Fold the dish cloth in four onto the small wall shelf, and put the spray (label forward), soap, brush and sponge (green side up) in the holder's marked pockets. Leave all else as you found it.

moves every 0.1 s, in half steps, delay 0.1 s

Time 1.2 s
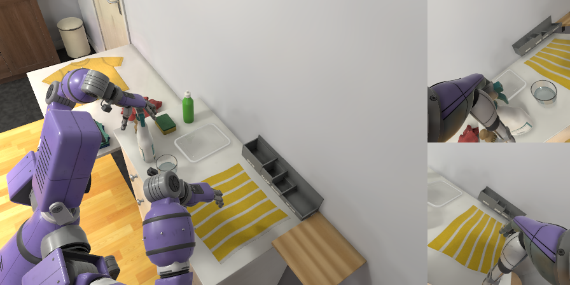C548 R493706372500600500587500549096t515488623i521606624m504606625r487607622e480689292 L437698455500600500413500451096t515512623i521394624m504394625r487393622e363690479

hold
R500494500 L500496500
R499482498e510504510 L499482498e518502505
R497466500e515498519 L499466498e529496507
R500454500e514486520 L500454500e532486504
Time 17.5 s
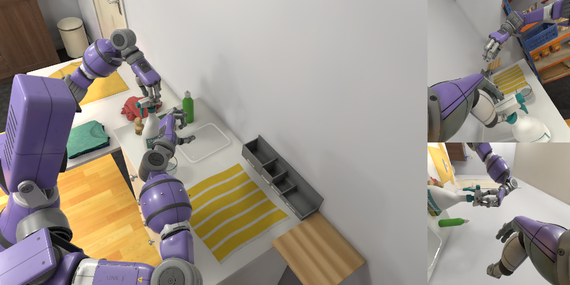C548 R482674425565546560459454579060t515509625i524584626m506585625r490540567e484673306 L447685470508599493426510566017t515472624i529441625m510438625r490457556e372684480

L500496500501500502500
Lt507456477i495520491m498522488
Li496521491m498520489
Lm500519490
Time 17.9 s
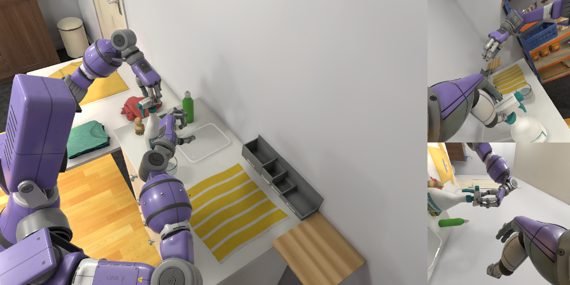C548 R482674425565546560459454579060t515509625i524584626m506585625r490540567e484673306 L447685471507600493426510567017t516472624i525439626m505439624r490457556e372684480

hold
Li493518492m494523487
L499494498
Li493519492m496522488
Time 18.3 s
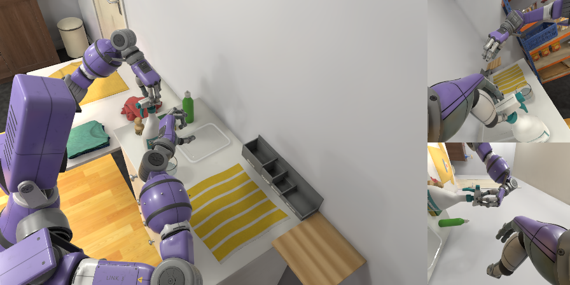C548 R482674425565546560459454579060t515509625i524584626m506585625r490540567e484673306 L447685470507600493426510567017t516472624i527440626m509438624r490457556e372684480

Li495522491m498520489
hold
Li496523490m499518491
L499500498t502476492i499513496m503509496
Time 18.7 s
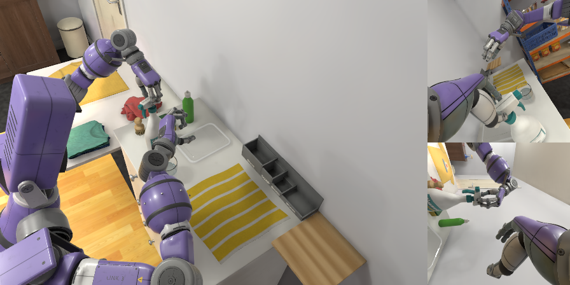C548 R482674425565546560459454579060t515509625i524584626m506585625r490540567e484673306 L447685470507600493426510567017t518472624i522438626m501441624r490457556e372684480

Lt499500500i502502499m504499500
Lt497502500i506501500m503497501
Lt497502499i502500499m501497500
Lt498501499i501498500m501497500
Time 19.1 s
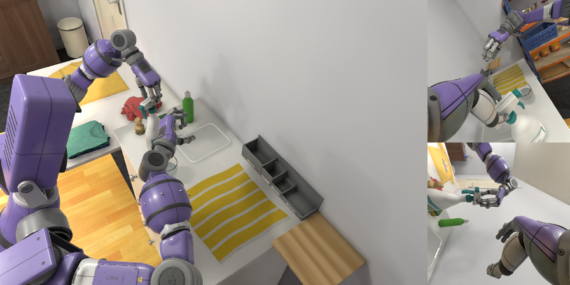C548 R482674425565546560459454579060t515509625i524584626m506585625r490540567e484673306 L447685470507600493426510566021t519474625i522437626m505439624r490457556e372684480

Lt499502500i500498500m501497500
Lt498506500i500491499m501491500r500501504
Lt498510500i500485499m500486501r500502506
Lt498507500i501489499m500489501r500503507
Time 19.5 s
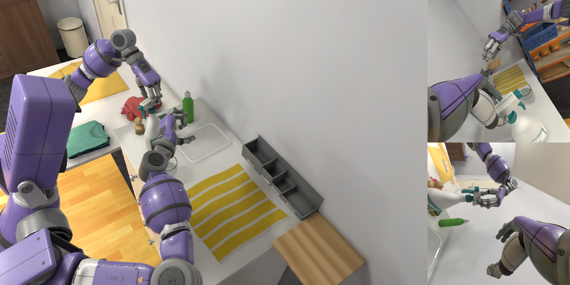C548 R482674425565546560459454579060t515509625i524584626m506585625r490540567e484673306 L447684470507600493426510567027t517476624i523433626m506435625r490457557e372684480

Li501495500r500501505
Li500501500m501499500r500501504
hold
Lt500499500i500501500
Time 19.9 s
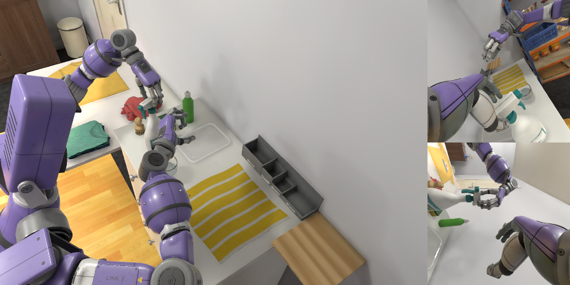C548 R482674425565546560459454579060t515509625i524584626m506585625r490540567e484673306 L447685470507600493426510567045t515483624i524423625m506424625r490460565e372684480

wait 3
L500502500
L500508500
L500514500
L500516500
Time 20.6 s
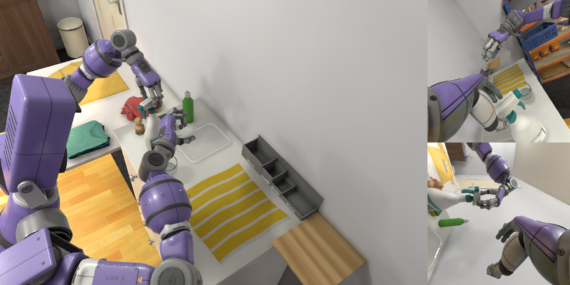C548 R482674425565546560459454579060t515509625i524584626m506585625r490540567e484673306 L447686470507600493426510566044t515483624i524424625m506424625r490460566e371685481

L500514500
hold
hold
hold
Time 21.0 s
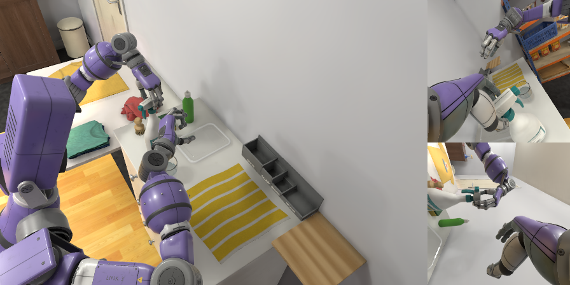C548 R482674425565546560459454579060t515509625i524584626m506585625r490540567e484673306 L447688470507600493426510567044t515483624i524424625m506424625r490460566e371686481

hold
hold
hold
L501500502
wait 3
L499500498499494498500t500495500i500505500m500505500
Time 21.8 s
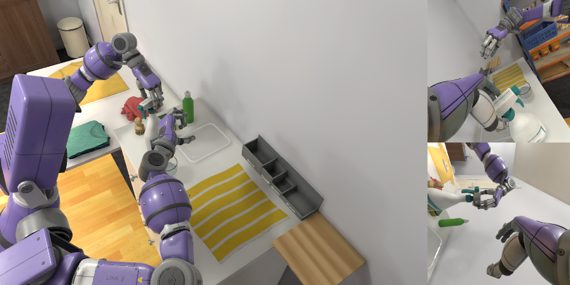C548 R482674425565546560459454579060t515509625i524584626m506585625r490540567e484673306 L447688470507600493426510567044t515483624i524424625m506424625r490460566e371686481

L499500496499488498500
L498498494499486498500i500505500m500505500
L498498494499486498500t500496500i500505500m500505500
Lt500496500i500505500m500505500
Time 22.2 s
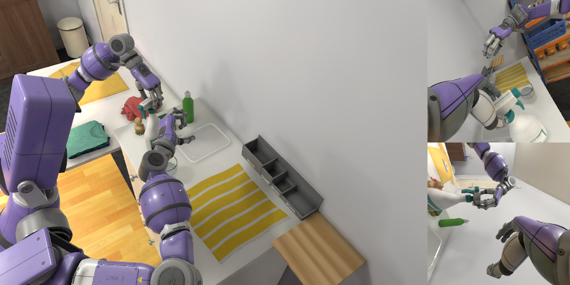C548 R482674425565546560459454579060t515509625i524584626m506585625r490540567e484673306 L447688469509599493421511560034t515478624i524429625m506429625r490460566e368686481

Li500505500m500505500
Lt500496500i500505500m500505500
Lt500499500i500505500m500505500
Lt500501500i500505500m500505500
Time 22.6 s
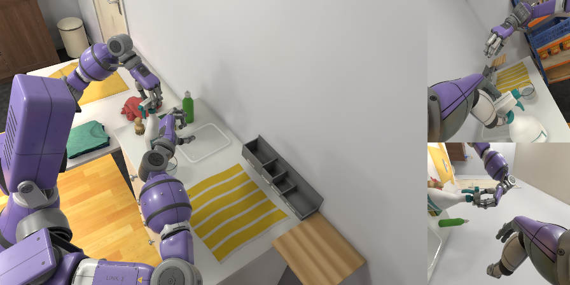C548 R482674425565546560459454579060t515509625i524584626m506585625r490540567e484673306 L447688469509599493420511558024t515475625i524435625m506435625r490460566e367686481

Li500505500m500505500
Li500503500m500505500
Lt501487497i499504498m500504498r500500499
Lt502474493i498508497m499508496r500500497
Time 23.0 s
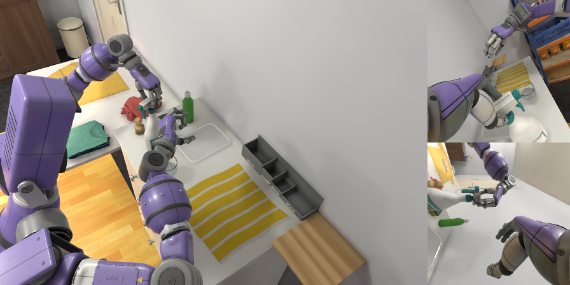C548 R482674425565546560459454579060t515509625i524584626m506585625r490540567e484673306 L447687469509599493420511559022t515477625i524439626m507440626r490460566e367686481

Lt503466488i498513495m499512493
Lt503469489i498514495m499514493r500500497
L500494500t503469488i498516494m499516492r500500497
L502488499
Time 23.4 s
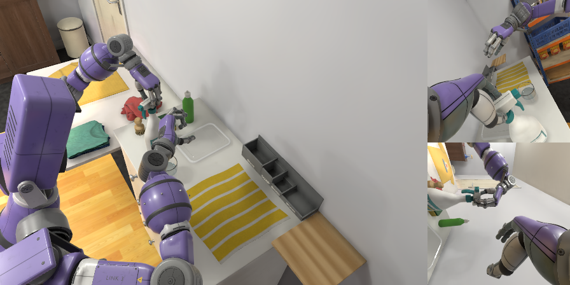C548 R482674425565546560459454579060t515509625i524584626m506585625r490540567e484673306 L447688469509599493420511559018t516472624i524439625m507439625r490460562e367686481

L503480500500502500500r500500497
L503470500502506499500
L503466500502506499500r500499497
L503464500500506500500
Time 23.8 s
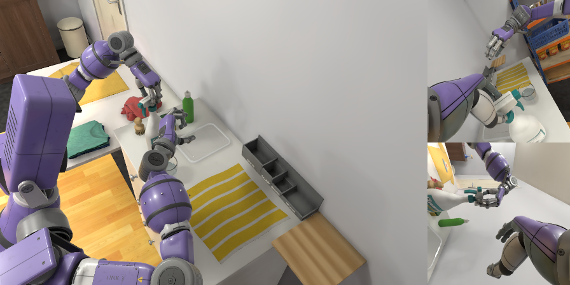C548 R482674425565546560459454579060t515509625i524584626m506585625r490540567e484673306 L447684470509599494421511561018t515473624i524439625m506440625r490460559e369685481

L501470502500506500500
L501478502500506500500r500499499
hold
hold
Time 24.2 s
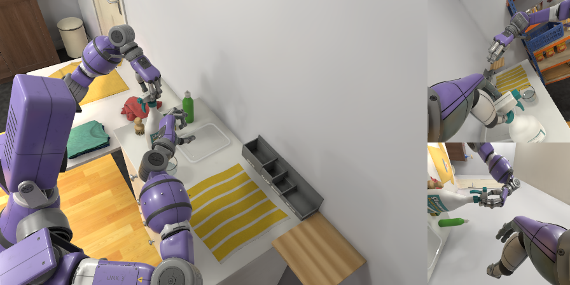C548 R482674425565546560459454579060t515509625i524584626m506585625r490540567e484673306 L448680470508599493424511564018t515473624i524439625m506440625r490459557e373682480

Lr500499499
hold
hold
hold
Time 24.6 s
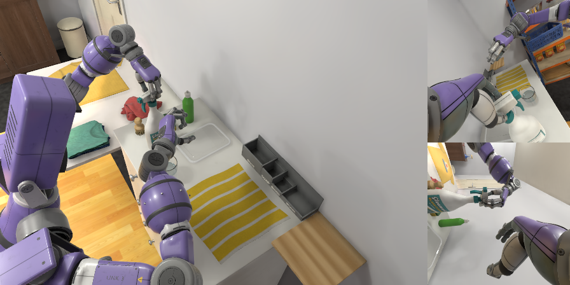C548 R482674425565546560459454579060t515509625i524584626m506585625r490540567e484673306 L448680470508599493424511564018t515473624i524439625m506440625r490458556e374682480

B503500496
B512498483
B524496465
B535494448
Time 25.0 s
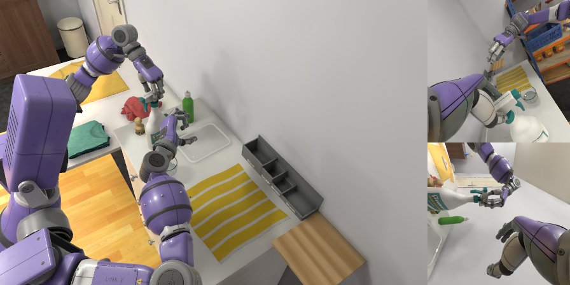C548 R486674423567545558461454580060t515509625i524584626m506585625r490540567e484673305 L453679469509599493426511566018t515473624i524439625m506439626r490457556e377682481

B543492438
B546491433
B544491435
R498498497 B539493443
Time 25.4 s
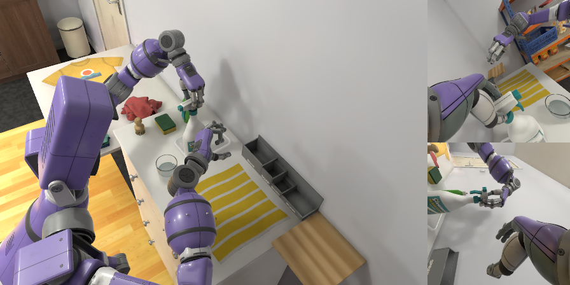C548 R515675407576546546476454586060t515509625i524584626m506585625r490540567e491673292 L490680458507599491438511578018t515473624i524439625m506440625r490457556e414682482

B529495457
B516497476
hold
hold
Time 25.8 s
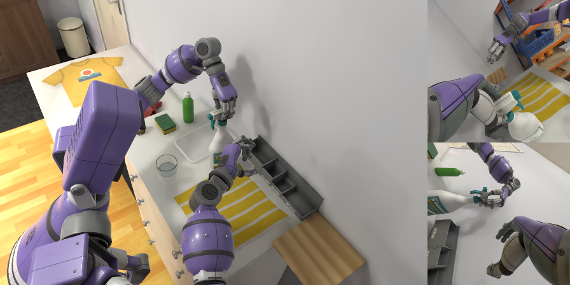C548 R531675394581546537486454588060t515509625i524584626m506585625r490540567e494673280 L512680447505599491447511584018t515473624i524440625m506440625r490457556e443682480

hold
hold
hold
hold
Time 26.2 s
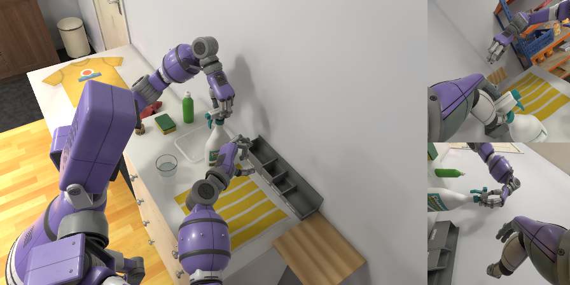C548 R529674394581546537485454588060t515509625i524584626m506585625r490540567e494673280 L510680448506599491447511584018t515473624i524440625m506440625r490457556e442682480

hold
hold
hold
hold
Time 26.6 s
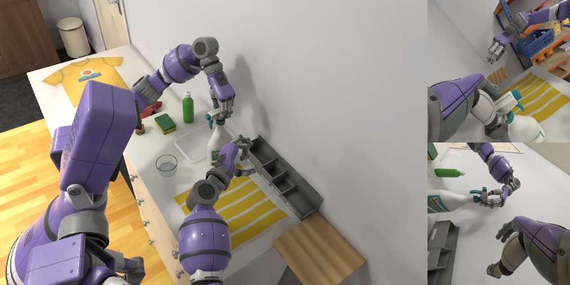C548 R529674394581546537485454588060t515509625i524584626m506585625r490540567e494673280 L510680448506599491447511584018t515473624i524440625m506440625r490457556e442682480

L501496502
L505500507500502500500
L510506510500504500500
L512508514500504500500
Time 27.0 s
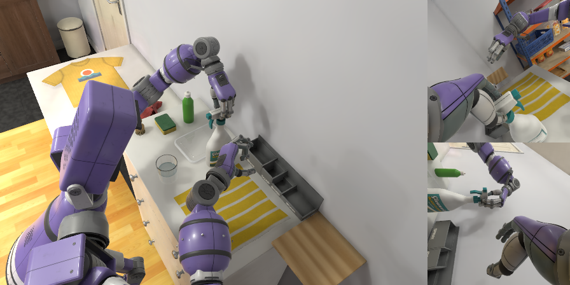C548 R529674394581546537485454588060t515509625i524584626m506585625r490540567e494673280 L511681449506599491448511585018t515473624i524440625m506440625r490457556e443683479

L513512515500504500500
L513514515502506499500
L511516512
L507512507500504500500
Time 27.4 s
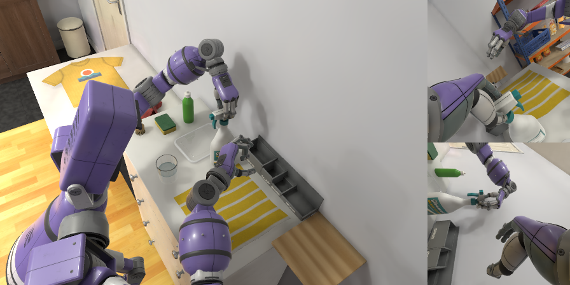C548 R529674394581546537485454588060t515509625i524584626m506585625r490540567e494673280 L514684452505599491451511586018t515473624i524440625m506440625r490457556e445683479

L503508505
L501504502
hold
hold
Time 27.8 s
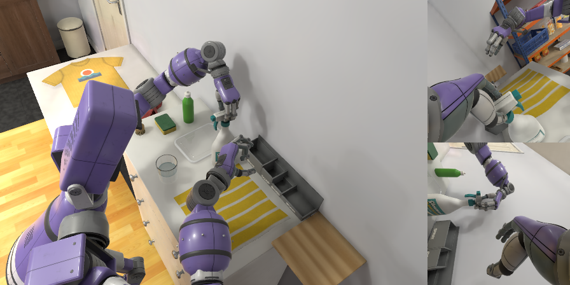C548 R529674394581546537485454588060t515509625i524584626m506585625r490540567e494673280 L515687453505599491452511587018t515473624i524440625m506440625r490457556e445685479

hold
hold
hold
L497496500
